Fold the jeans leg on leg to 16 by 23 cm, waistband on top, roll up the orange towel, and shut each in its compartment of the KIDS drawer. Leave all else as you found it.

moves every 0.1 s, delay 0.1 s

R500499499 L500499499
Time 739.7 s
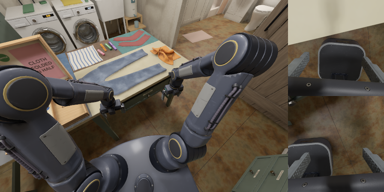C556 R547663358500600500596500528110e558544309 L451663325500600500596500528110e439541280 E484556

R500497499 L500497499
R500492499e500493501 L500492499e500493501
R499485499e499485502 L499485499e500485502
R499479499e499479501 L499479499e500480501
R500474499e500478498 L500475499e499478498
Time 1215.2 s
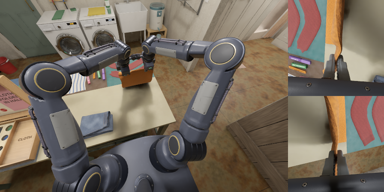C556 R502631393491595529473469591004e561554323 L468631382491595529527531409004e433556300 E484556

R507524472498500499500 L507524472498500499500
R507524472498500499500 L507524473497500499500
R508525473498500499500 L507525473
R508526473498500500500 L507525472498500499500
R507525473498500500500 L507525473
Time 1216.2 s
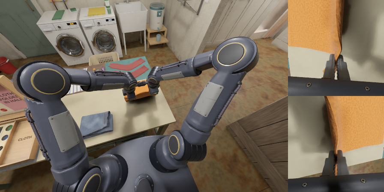C556 R510659364493597522473477593004e564551318 L476659354493597522528523407004e435553297 E484556

R508524472496500498500 L507525472497500499500
R508524472497500498500 L507525472497500499500
R508526472496500499500 L507525472496500499500e506508509
R507526472495500499500 L507526472495500498500e505511511
R508526472494500498500 L507527472494500498500e507512512
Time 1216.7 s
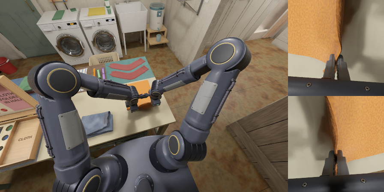C556 R515673350495599516472483595004e562553322 L480673340495599516528517405004e440555301 E484556

R508527471491500497500 L508527471491500497500e503516515
R508526473488500496500 L508525473488500496500e496520518
R505520482489500496500 L504519481488500497500
R502511492491500497500 L501511492491500497500
R500505497 L500505497494500498500
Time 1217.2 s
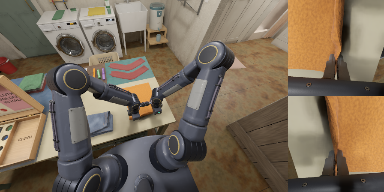C556 R518686338501600499472501596004e560561331 L483686328500600499528499404004e441563308 E484556

hold
hold
hold
hold
R500499499499500500517 L499500499500500500517
hold
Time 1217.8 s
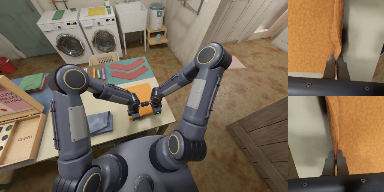C556 R518687338501600496472504596004e560563332 L484686328501600495528495404004e439566310 E484556

hold
hold
hold
hold
hold
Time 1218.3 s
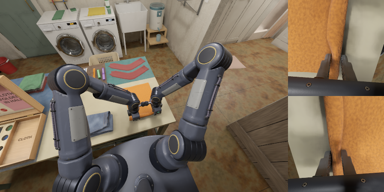C556 R518686338501600495472505596021e560563332 L483687327501600495528495404021e439566310 E484556

L500499500
R498499500 L499499501
R498499502499500500500 L499499502
R498499502 L498499503
R498499502 L498500503
hold
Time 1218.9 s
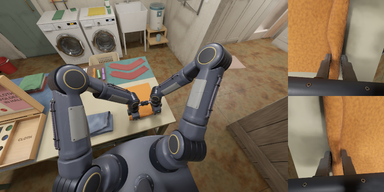C556 R518686339501600494472506596021e561563333 L483686329501600495528495404021e438567310 E484556

R499499500500500499500 L499499500500501500500
hold
hold
hold
hold
R499500501501500501515 L499499500501500500515
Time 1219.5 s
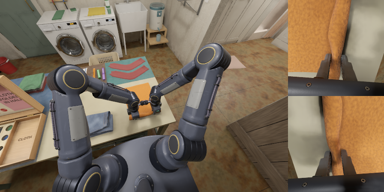C556 R517686339502600494472506596021e560564333 L483686329501600495527495404021e438567310 E484556

R498499503503500501500 L499499502502499500500
R498497504504500501500 L499498504503499501500
R498496504504500502500 L498496505503500501500
R498496505 L498495505
R498496505 L498496505501500500500
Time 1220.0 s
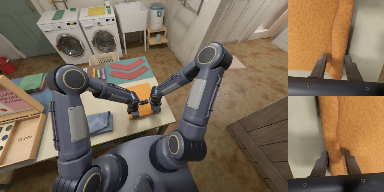C556 R517685342499600499472501596036e560562332 L482685332500600499528499404036e439566310 E484556

R498496505 L498497505
R498497505 L497497505
R498498505 L497498505
R498498505 L498498505
R498499504 L499499504
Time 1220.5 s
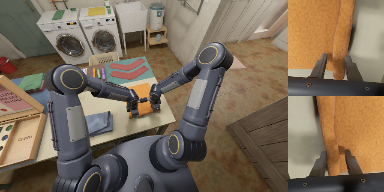C556 R516684345499600499472500596036e561562332 L481684335500600499528499404036e437566309 E484556

R498499503 L499499503
hold
hold
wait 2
R500499501 L499500500
R499499502 L499500502
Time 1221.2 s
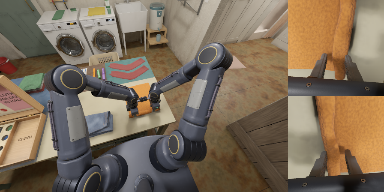C556 R515684346499600499472500596036e561563332 L481684336500600499528499404036e436566310 E484556

R499499503501500499500 L498499503
R499499503 L498499503501500500500
R498499504 L498499504
R498499504 L498499504
R498500504 L498500504
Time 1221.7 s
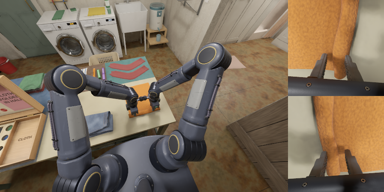C556 R515684348500600500472500596036e560563333 L480684338500600500528500404036e436567310 E484556

R499500504 L498500504
R499500503 L499500503
R499499502 L499499502
hold
hold
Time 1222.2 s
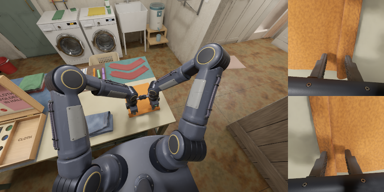C556 R514684351500600500472500596036e560564333 L480684340500600500528500404036e435567311 E484556

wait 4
R499500500 L499500500
R498500501 L499500501500500501500
R498499502 L499500503
R498499503 L499499504
R498500504 L498499504
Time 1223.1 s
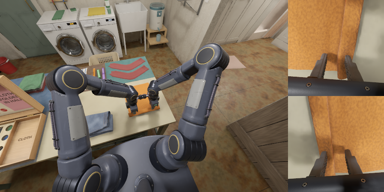C556 R514684352500600500472500596036e560564334 L479684342499600500528500404036e436568311 E484556

R498500504 L498499504
R498499504 L498499504
R498499504 L498499504
R498499503
R499499502 L499500501
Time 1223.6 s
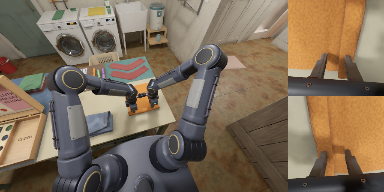C556 R513684354500600500472500596036e560565335 L478684344499600500528500404036e435569311 E484556

hold
hold
hold
R500495499500500500492
R501491499501500500500
R503489497505500501500
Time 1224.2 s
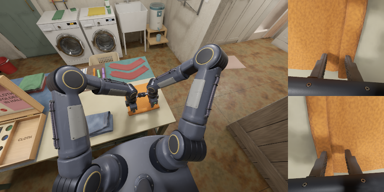C556 R513683355500600500472500596036e560565335 L478684345499600500528500404036e435569312 E484556

R505489494509500503500
R506492492512500503500
R507496490513500503500
R507499490513500504500e494487488
R507500489512500504500
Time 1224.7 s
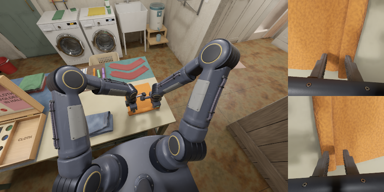C556 R516679352495598519472481594028e559557327 L478684345499600500528500404036e435569312 E484556

R506500489510500503500
R503500492507500502500
R501500497504500501500
hold
R500499499
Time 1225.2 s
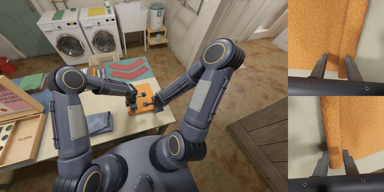C556 R518680348491594532473467591028e560555325 L478684345499600500528500404036e435569312 E484556

hold
hold
R500501499
R500504498
R500507497
R500508497499500501500
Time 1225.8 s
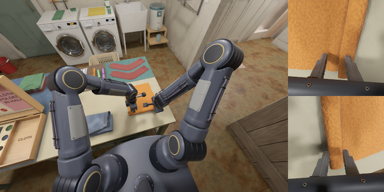C556 R518681348491594532473467591028e561556326 L478684345499600500528500404036e435569312 E484556

R500508499
R500508499
R500507499
R500505499e497505506
hold
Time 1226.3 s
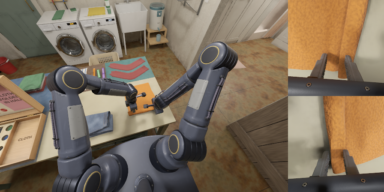C556 R519685348490595531474468591028e562561330 L478684345499600500528500404036e435569312 E484556

R499500499
hold
hold
L500495499500501500492
L499490499501501500500
L499489496505500501500
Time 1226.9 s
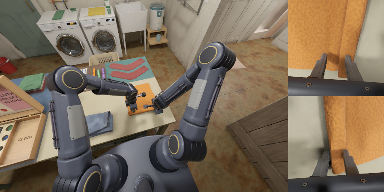C556 R519686348490595531474468591028e561561331 L478683345499600500527500404036e435569311 E484556

L499490493509500502500
L499493490512500503500
L499496488512500504500
L499498486513500504500
L500499486512500503500
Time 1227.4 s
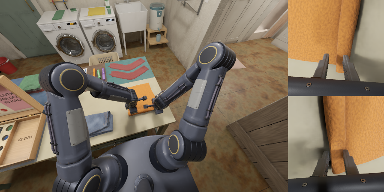C556 R519686348490595531474468591028e561561331 L478680341494598518527519406028e442559304 E484556

L500500488510500502500
L500501492507500502500
L500500495
hold
L499500498501500500500
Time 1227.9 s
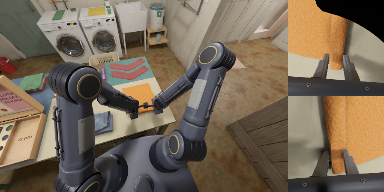C556 R519686348490595531474468591028e561561331 L478680337491595531526532409028e457553297 E484556

hold
hold
L499501499
L499503498499499500500
L500506498
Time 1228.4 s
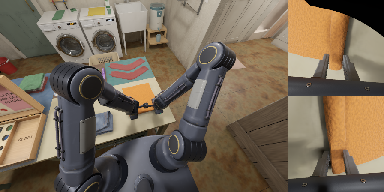C556 R519686348490595531474468591028e561561331 L478680336491594532526533409028e458553297 E484556

L500508498
L500509498
L500509499
L500507500
L499505500
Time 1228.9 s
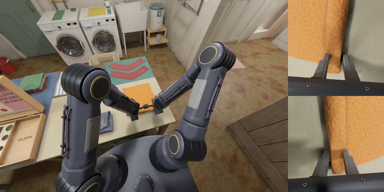C556 R519686348490595531474468591028e561561331 L478685336491595531526532409028e462556299 E484556

hold
hold
hold
R499500499
R499501499 L499501499
hold
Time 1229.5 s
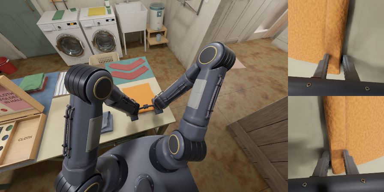C556 R518686348490595531474468591028e561561331 L478686336491595531527532409028e463557299 E484556

R500501499 L500501499
R500501499 L500501499
hold
hold
R499500500501500500497 L499500499500500500497
R499501499
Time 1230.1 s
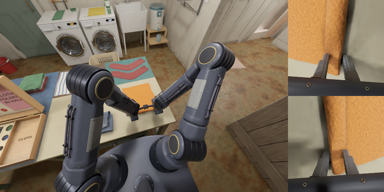C556 R519687348490595531474468591028e561562332 L478687336491595531526532409028e464558299 E484556

L499500499500500500496
R499501499500500500496
L500500499500500500497
R499500500500500500497 L500501499
L499501499500500500497
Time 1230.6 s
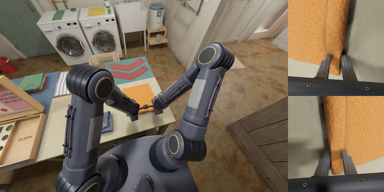C556 R519687348491595531474468591024e561562332 L478687336491595531526532409022e464558300 E484556

R499500500500500500497
R499501500 L499501500500500500497
R500500499500500500497
R500501499 L499501499500500500497
R500501500500500500497
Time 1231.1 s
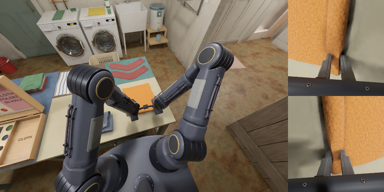C556 R518687348491595531474468591017e561563332 L478687336491595531526532409018e464558300 E484556

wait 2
L499502500
hold
R499501499 L499501499
hold
R500501498 L499501498
hold
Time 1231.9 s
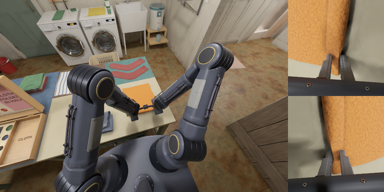C556 R518687348491595531474468591015e561563332 L478687337491595531526532409016e464558300 E484556

R500501498500500500497 L500502498
R500501498500500500508
hold
R500501497
R500502497 L500502497
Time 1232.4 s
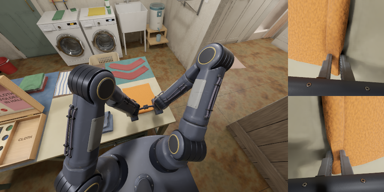C556 R519687348490594531473467591015e561563332 L478687336491595531526532409016e464558300 E484556

hold
hold
R500501497 L500502497
hold
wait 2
R500502497500500500505 L500502497500500500495
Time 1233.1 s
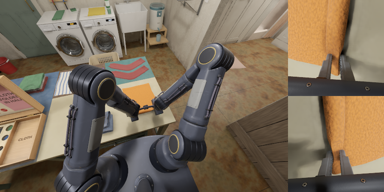C556 R519687348490594532473467591014e562563332 L478687336491594531526533409016e465558299 E484556

R500501497
L500501497
R500501498499501500500
hold
R500501498499500499505 L499502498
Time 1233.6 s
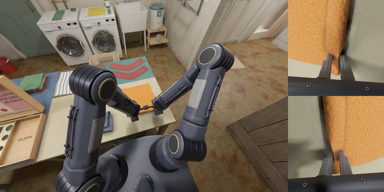C556 R519687347490594532474467590012e562563332 L478687336490594532526533409016e466558299 E484556

hold
R500502498499500500505
L499502498499500500496
hold
L499502499
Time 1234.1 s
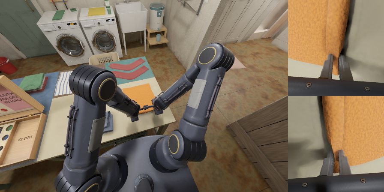C556 R519687348490594532473467591010e561563332 L478687336490594531526533409012e465558299 E484556

hold
L499502499500499499497
hold
L499502499500500500497
hold
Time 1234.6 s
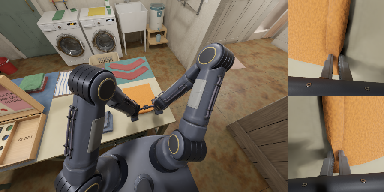C556 R519687348490594532473467591010e561563332 L478687336491594531527533409011e465557299 E484556

L499503499
R500502498498500499500 L499502499498500500500
R501500498496500498500 L499501499496500499500
R501499498492501497505 L499499499493500498497
R501497498490501496500 L499498499490500497500
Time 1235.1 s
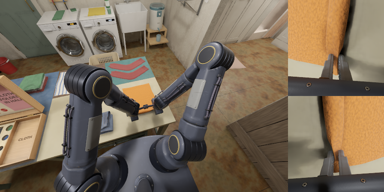C556 R519686347492596528473471592009e560561332 L478686336491596528527530408009e462558300 E484556

R499496500489501496500e485490493 L498497499488501496500
R499496501488500497505e498498498 L498497500487501496500
R499495502488500497500 L499496501487500496497
R499495502488500497505 L499496502487500496500
R498496502487500496500 L498497502487500496500
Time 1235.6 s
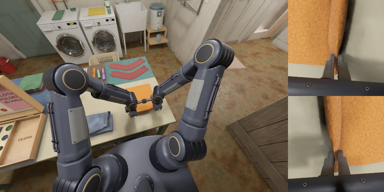C556 R519684348498600508473492596007e556558329 L478684336498600507527507404006e441562307 E484556

R498497502486500496500 L499497502487500496500
R498497502487500496500 L499497503487500496500
R499498503487500497500 L499498503487500496500
R499498503487500497500 L498498503488500497500
R499499503487500496500 L498498503488500497500
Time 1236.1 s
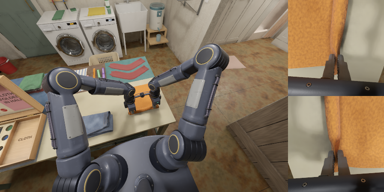C556 R518683350505598483473518595007e560565334 L477683338505598483527482405006e428572312 E484556

R498498503489500496500 L499498503488500496505
R498498502491500497500 L498499502490500497500
R499499501494500498500 L499499501494500498500
hold
R499499499499500500500
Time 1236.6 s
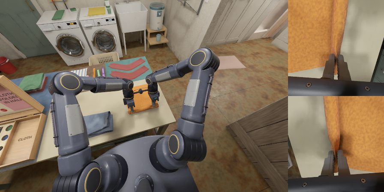C556 R518682351510594467474534590007e559572340 L477682340510594467526465410006e425580316 E484556

R499499499
hold
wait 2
R500500500498500499500 L499500500497500500500
R500499501496500498500 L499500501495500499500
R499499503493500498500 L498499503492499498500
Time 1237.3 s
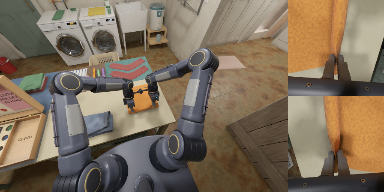C556 R517682352510593466474536590007e558573341 L477682340509593466526464410006e425581317 E484556

R498499504491499497500 L498499503490499497500
R498500504489500497500 L498499504489500497500
R499500504489500497500 L499500504490500497500
R499500504490500497500 L499500504491499497500
R499500504491499497500 L498501504491500497500
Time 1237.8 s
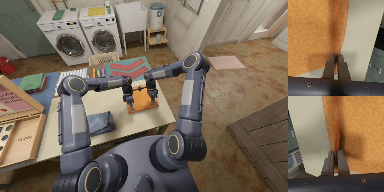C556 R517682354514586451476551583007e555580345 L476682342514586451524449418006e425590320 E484556

R498501504492500497500 L498502504491500498500
R499502504493500497500 L498502503492500498500
R499502502494500498500 L499502502494500498500
R499501501495500499500 L499501501496500499500
L499501500498500499500
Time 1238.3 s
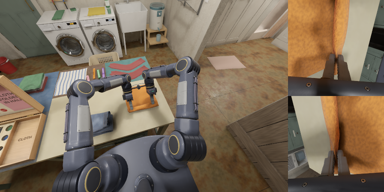C556 R516683357518578440478563575007e550589350 L475683345518577439522437426006e427600323 E484556

L499500499499500500500
hold
L500500499
L500500499501500500500
R500500499503500500500 L500500499503500501500
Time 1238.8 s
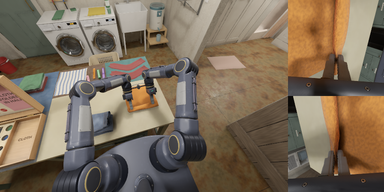C556 R516683357518576437479565573007e549590350 L475683345518575437522434428006e428601324 E484556

R499500499507500501500 L500500499507500502500
R499499499510500503500 L500500499511500503500
R499499499513500504500 L499500499514500503500
R500499500515500504500 L499499500516500504500
R500499500516500505500 L500499500516500504500
